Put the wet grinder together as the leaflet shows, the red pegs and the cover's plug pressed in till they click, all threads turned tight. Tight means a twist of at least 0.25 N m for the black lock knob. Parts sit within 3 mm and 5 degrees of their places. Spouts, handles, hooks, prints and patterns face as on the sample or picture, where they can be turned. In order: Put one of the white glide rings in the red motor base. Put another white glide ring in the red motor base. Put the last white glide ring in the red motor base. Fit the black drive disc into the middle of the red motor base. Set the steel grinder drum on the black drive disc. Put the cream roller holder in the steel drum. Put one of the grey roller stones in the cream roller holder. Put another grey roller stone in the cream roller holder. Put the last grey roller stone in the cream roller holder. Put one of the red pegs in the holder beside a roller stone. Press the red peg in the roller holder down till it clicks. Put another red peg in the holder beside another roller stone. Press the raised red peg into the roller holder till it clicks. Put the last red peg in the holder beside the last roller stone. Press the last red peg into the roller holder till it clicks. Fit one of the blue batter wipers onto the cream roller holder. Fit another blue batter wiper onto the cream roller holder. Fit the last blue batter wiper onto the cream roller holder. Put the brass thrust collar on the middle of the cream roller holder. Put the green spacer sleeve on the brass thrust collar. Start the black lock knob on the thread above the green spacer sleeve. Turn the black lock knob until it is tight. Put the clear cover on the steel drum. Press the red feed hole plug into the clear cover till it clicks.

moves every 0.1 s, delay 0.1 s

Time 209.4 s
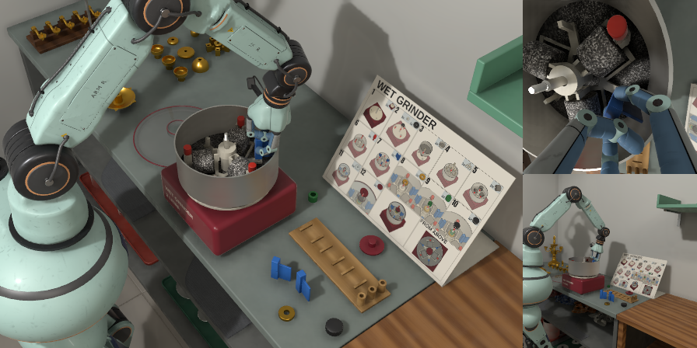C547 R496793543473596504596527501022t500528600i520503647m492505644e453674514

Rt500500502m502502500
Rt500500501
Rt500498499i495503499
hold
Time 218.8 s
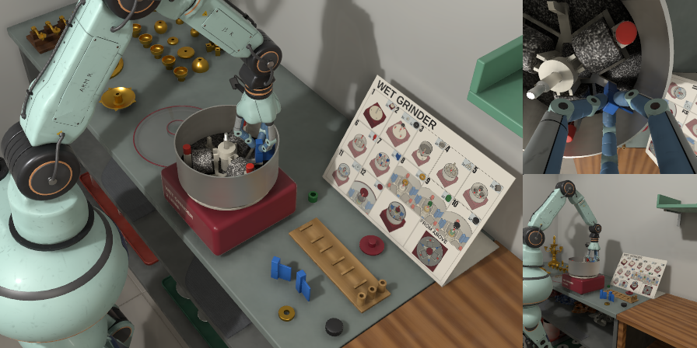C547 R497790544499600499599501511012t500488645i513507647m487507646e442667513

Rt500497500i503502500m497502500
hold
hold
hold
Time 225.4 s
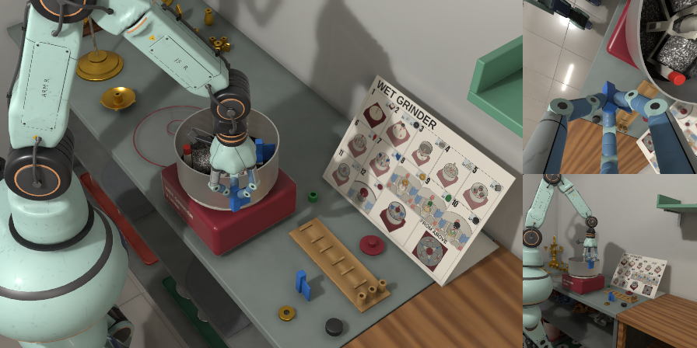C547 R483777498501600500582499558012t500487645i513507646m487507646e423654493

R479473508500481501500
R481476509500482501500
R483479512500481501500
R485482515500481500500t500517491i473487481m528489481
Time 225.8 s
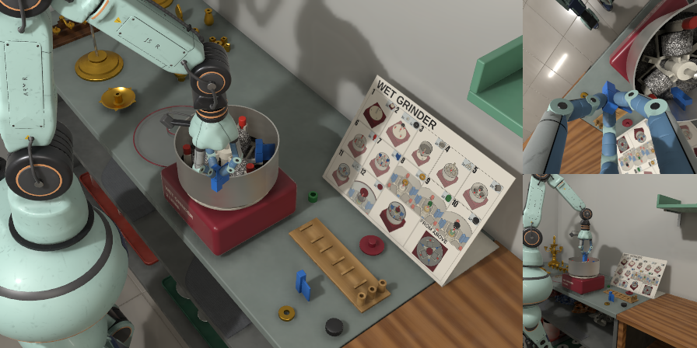C547 R475766502500600500562500579012t500487645i513507646m487507646e407650491

R487487518500481500500
R489491520500481501500
R492496523501481501500
R494500527501481500500
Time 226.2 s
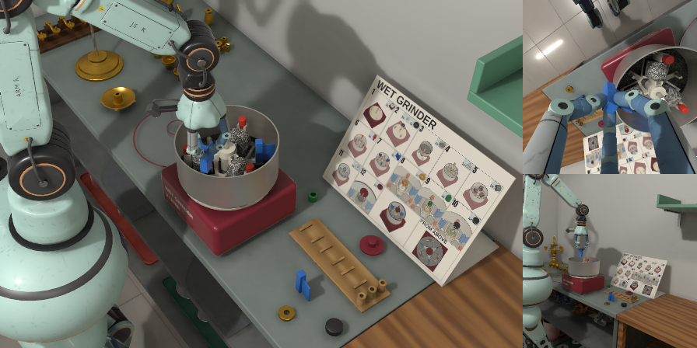C547 R469761510500600500536500593012t500487645i513507646m487507646e399650490

R496504530500481500500
R498507532500481500500
R500509533501482501500
R500510535501481500500
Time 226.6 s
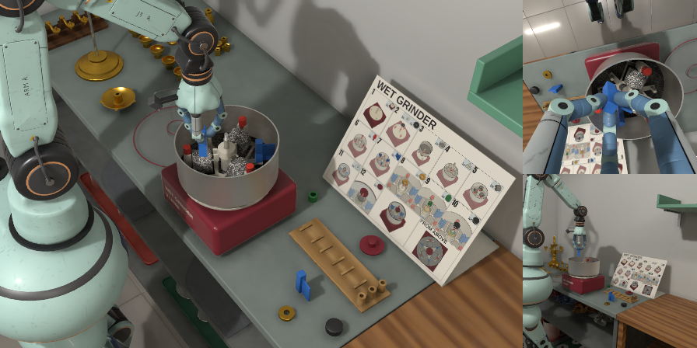C547 R468763524500600500508500600012t500487645i513507646m487507646e402650491

R500511535501481500500i472487480
R500511534501481500500
R500511534501481500500
R500511535501481500500
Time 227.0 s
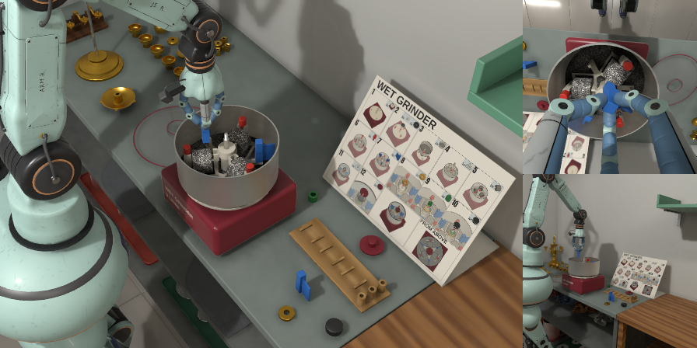C547 R468768539500600500478500598012t500488645i513507646m487507646e411651497

R500511534501482500500
R500511532501482500500
R500514525501483500500
R500516516501485500500t500516491m529489480
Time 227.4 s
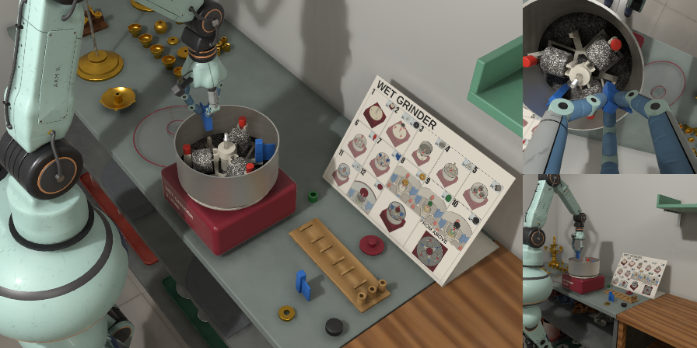C547 R468773553499600500452500588012t500488645i513507646m487507646e418654505

R500513507500490500500
R500509502500494500500
R500505500
hold
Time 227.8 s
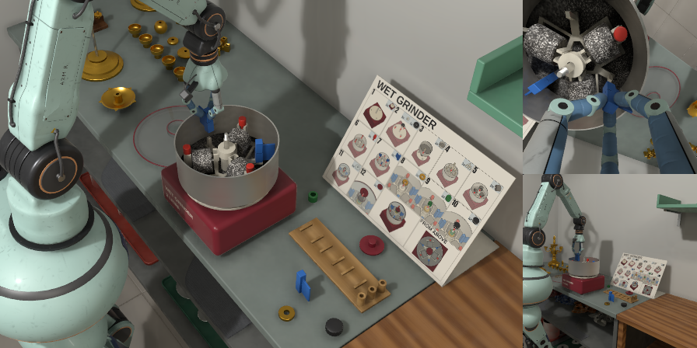C547 R468778556499600500440499580012t500488645i513507646m487507646e422657510

hold
hold
R499507499502499501500
R499514499503499502500
R500515499503500502500
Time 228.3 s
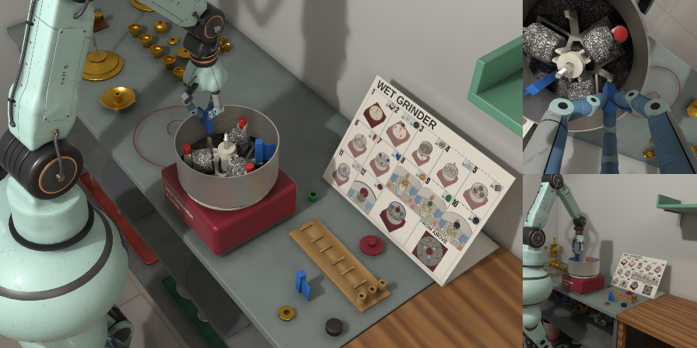C547 R468779556499600501440498580012t500488645i513507646m487507646e422657511

R500512500t500515492i471488480
R499511500499500499500
R499511501497500497500
R499512502497500497500
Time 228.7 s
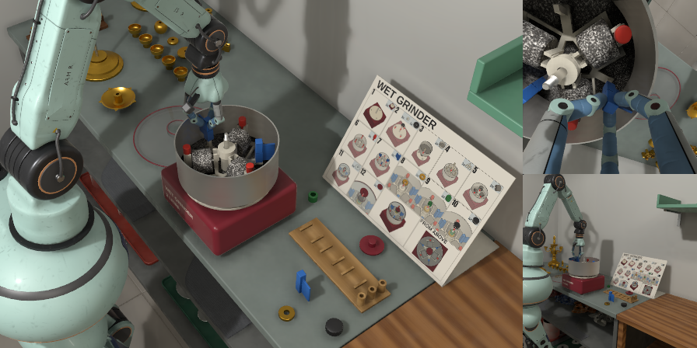C547 R467785556498600503440496580012t500488645i513507646m487507646e425659513

R500514501
R500515500498500499500
R501514499499500500500
R501510500m529490480
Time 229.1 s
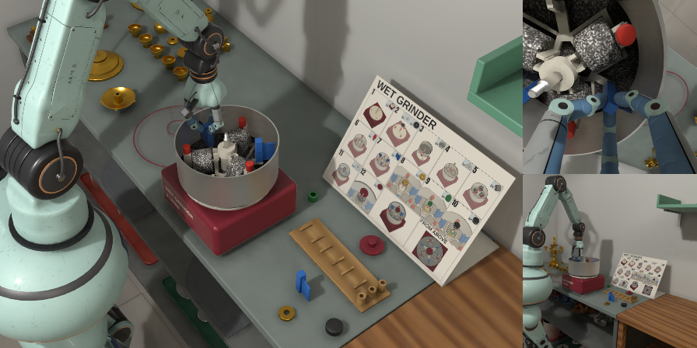C547 R467790556501600500440501580012t500488645i513507646m487507646e427660516

hold
R500501500501500501500
R501499500503500502500
R501497500503500502500
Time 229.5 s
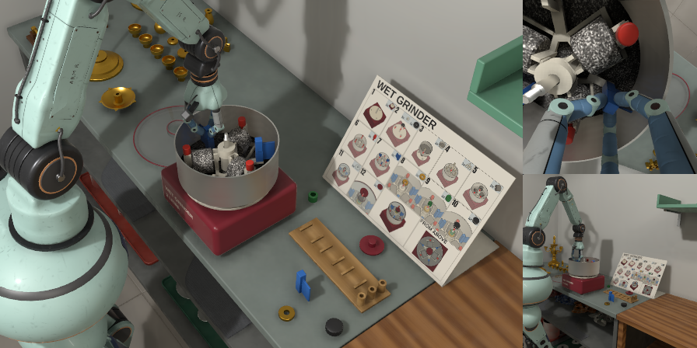C547 R467792556499600500440500580012t500488645i513507646m487507646e428661517

R501496500502500501500
R501498500502501501500
hold
R500500500500500500500t500514493
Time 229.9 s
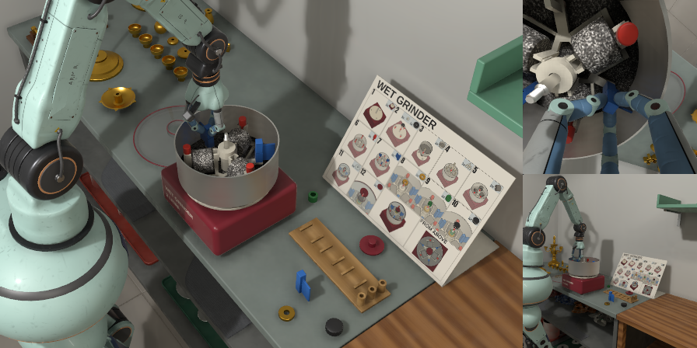C547 R468790556497600504440495580012t500488645i513507646m487507646e428661515

hold
hold
Rt500510495i478490486m522491487
Rt500504498i492497496m508497496
Rt500499500i501500500m499501500
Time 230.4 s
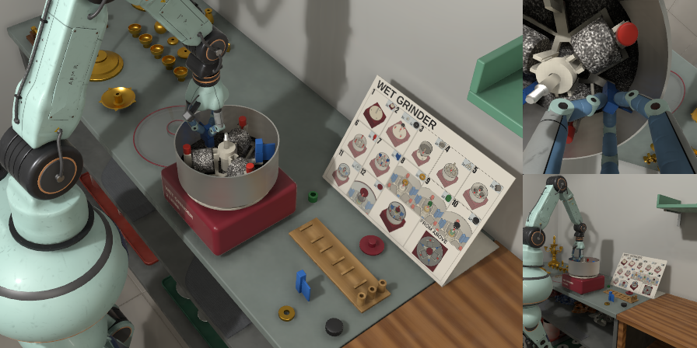C547 R468790556497600504440495580012t500487646i513508646m487507646e428660515

R500500500t500497500i502501500m498502500
Rt500497500i502501500m498501500
hold
hold
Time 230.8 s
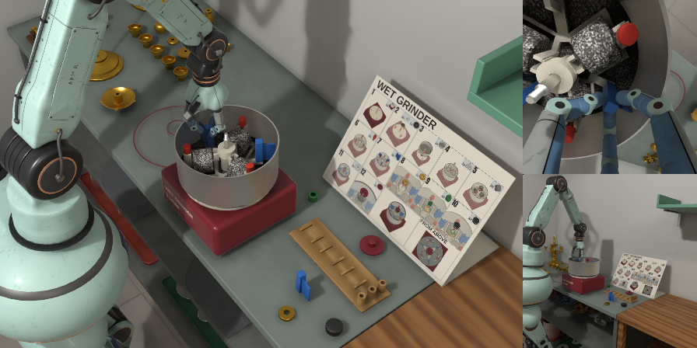C547 R468790556497600504440495580019t500484646i516509647m484509647e428660515

hold
R500498500t500499500i501501500
R500491500t500498501
R500482500500501500500
R500471499500504500500t500498501m499501500
